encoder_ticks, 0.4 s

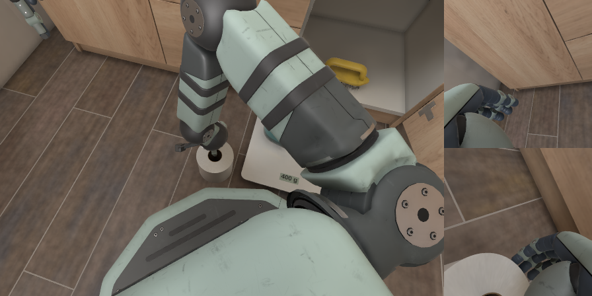R joints 112 -9 20 118 40 21 52, 401 -164 95, -17 1 -99, 85 -50 -16, 50, tips 13 8 105, 17 71 105, 3 71 105, -10 71 102. L joints 156 11 46 90 43 -33 -3, 524 52 523, -8 -16 -98, -100 3 7, 81, tips 13 10 103, 18 -89 104, 3 -89 105, -11 -90 102. Torso joints 52. Camera 106 -29 763, 37 -20 -91, -47 -88 0
3320,1940,2272,3394,2498,2290,2641,50,13,8,105,17,71,105,3,71,105,-10,71,102,3819,2177,2573,3077,2541,1672,2010,81,13,10,103,18,-89,104,3,-89,105,-11,-90,102,52

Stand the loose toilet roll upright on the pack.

3267,1927,2253,3358,2494,2310,2647,50,13,8,105,17,71,105,3,71,105,-10,72,102,3818,2178,2573,3080,2540,1675,2011,81,13,10,103,18,-89,104,3,-89,105,-11,-90,102,54
